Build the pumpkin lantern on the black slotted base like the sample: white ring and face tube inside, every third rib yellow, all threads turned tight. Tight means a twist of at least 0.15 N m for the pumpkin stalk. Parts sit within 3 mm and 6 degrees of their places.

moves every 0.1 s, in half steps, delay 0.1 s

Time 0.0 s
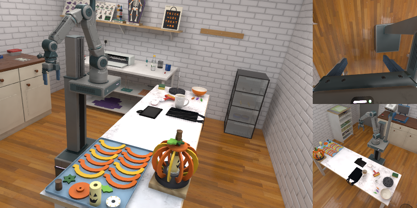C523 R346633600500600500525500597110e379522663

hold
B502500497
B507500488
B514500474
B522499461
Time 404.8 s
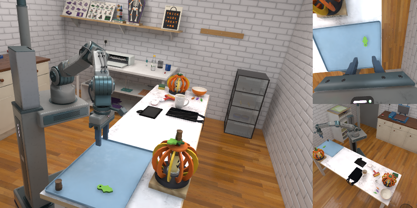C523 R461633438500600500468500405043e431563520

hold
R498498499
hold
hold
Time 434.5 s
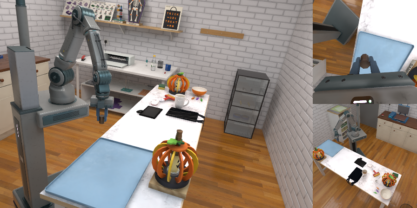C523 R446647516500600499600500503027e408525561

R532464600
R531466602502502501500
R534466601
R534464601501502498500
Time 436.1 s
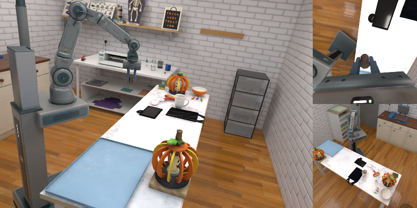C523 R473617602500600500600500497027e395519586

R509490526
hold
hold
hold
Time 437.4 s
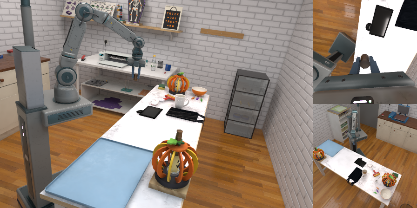C523 R479615615500600500600500498027e402520593

B546501512
B551501514
B555501514
B560501514
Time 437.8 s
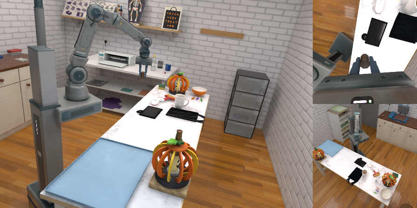C523 R491615633500600500600500502027e414520609

B564501516
B567501517
B569501518
R500500500 B571501519
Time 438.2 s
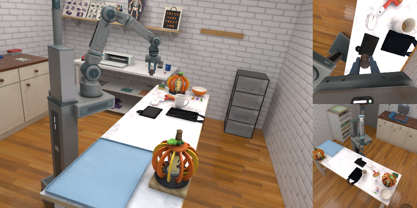C523 R506616659500600500600500507027e431520631

B572501519
B572502519
B572502519
B572501518
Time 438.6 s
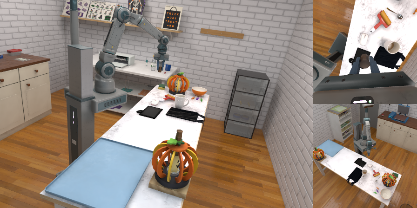C523 R522616690500600500599500513027e449520658

B570501516
B568501517
B565501517
B561501515
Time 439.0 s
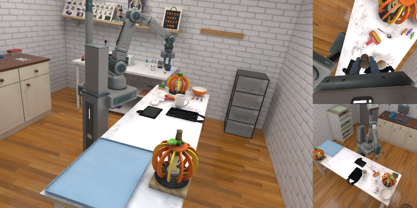C523 R536616721500600500598500518027e465520685

B557501515
B553501514
B548501512
B542501510
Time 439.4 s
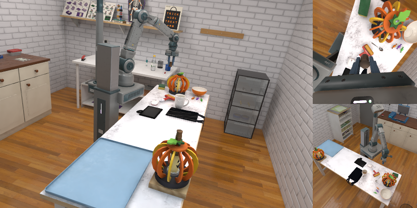C523 R546616747500600500597500523027e476520708

B535501508
B529501507
B523500505
B516500503
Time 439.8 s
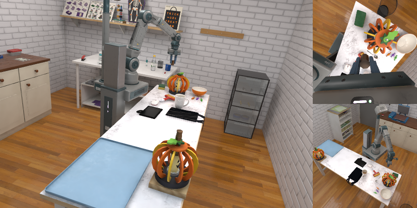C523 R552616764500600500597500526027e483520723

B509500502
hold
hold
hold
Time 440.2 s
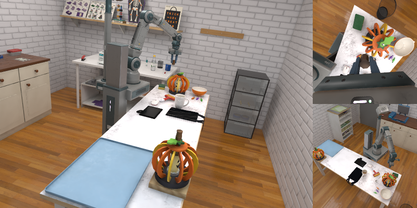C523 R554616769500600500597500526027e485520727

hold
R509506496 B500500500
R517512490
R520514489
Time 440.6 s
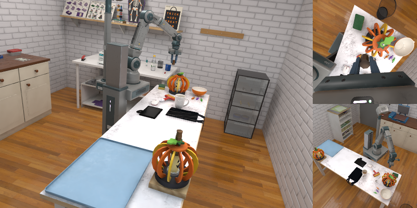C523 R554616768500600500597500526027e486520727

R517512490
hold
R502502499
hold
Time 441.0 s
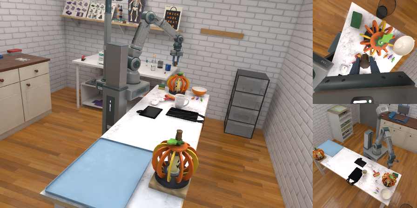C523 R558618767500600500597500526027e488521728

hold
hold
R520514489
R541528478
R563542470500502500500
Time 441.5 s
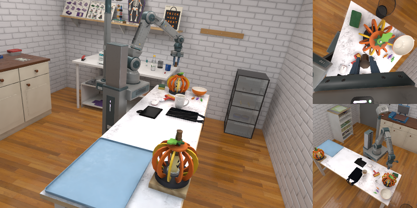C523 R560620765500600500597500526027e489521729

R568546465
R557540468501502498500
R541528478
R520514489
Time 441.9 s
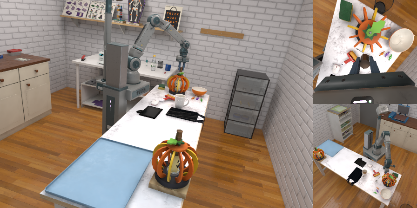C523 R573629758500600500597500525027e500526733

hold
hold
hold
hold
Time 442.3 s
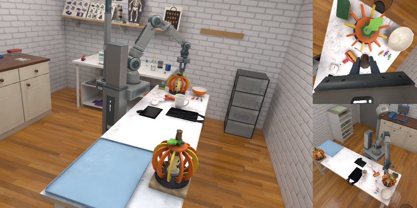C523 R575630758500600500597499525027e502527733

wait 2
R500498529
R499496556
R496496572
R496498572
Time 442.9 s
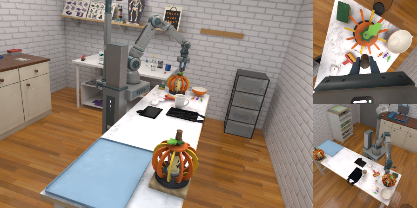C523 R575630764500600500597500525027e503528736

R498502560
R498506543
R498510529
R499512518
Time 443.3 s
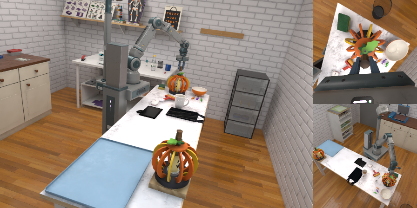C523 R574630776500600500597500525027e504531741

R501514511
R501514504
R499514502
R500512500
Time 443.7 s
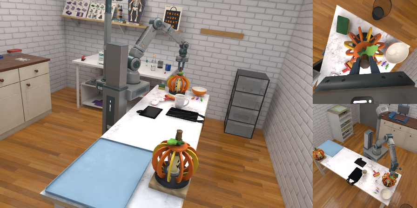C523 R574633779500600500597500525027e505532743

R500506500
R500502500
hold
hold
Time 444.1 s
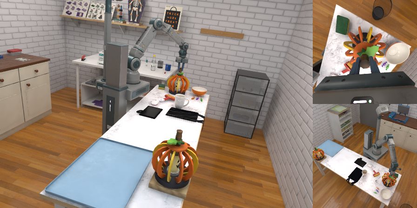C523 R574635779500600500597500525027e505533744

R500502500
R500506500
R500510500
R502510501
R500500500
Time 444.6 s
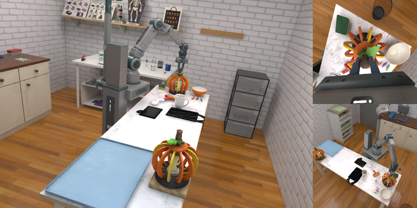C523 R574636779500600500597500525027e506533744

hold
hold
hold
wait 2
R502500501500526500500
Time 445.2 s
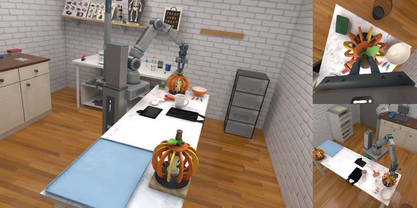C523 R574636779500600500597500525027e506533744

R502500501500554500500
R502500501500574500500
R502500501500586500500
R502500501500592500500
